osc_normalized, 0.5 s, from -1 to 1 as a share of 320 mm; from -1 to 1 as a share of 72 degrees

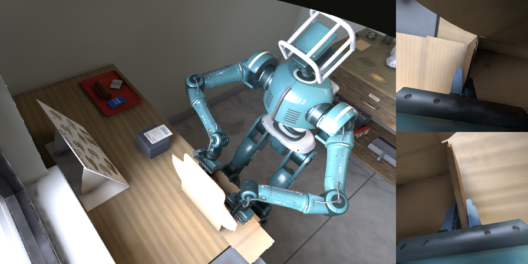R 511 -46 880, 41 2 -91, 2 -100 -1, 20. L 533 190 872, 17 0 -98, 0 -100 0, 3. Base. Camera 1053 438 1957, -48 -47 -74, -77 62 11

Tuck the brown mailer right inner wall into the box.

[0.000, -0.016, -0.016, -0.003, 0.004, -0.003, 0.89, 0.000, 0.000, 0.000, 0.000, 0.000, 0.000, 1.00, 0.000, 0.000, 0.000]
